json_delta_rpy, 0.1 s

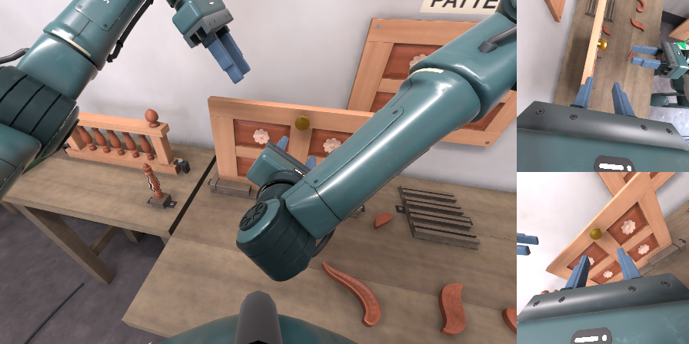R 432 -68 257, 95 -24 -21, -32 -82 -47, 50. L 553 36 358, -13 -56 -82, -97 23 0, 36. Base. Head 0 42. Camera 113 0 500, 74 0 -67, 0 -100 0

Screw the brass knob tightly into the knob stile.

{"left": {"position": {"x": -1.0, "y": 0.9, "z": 0.5}}}
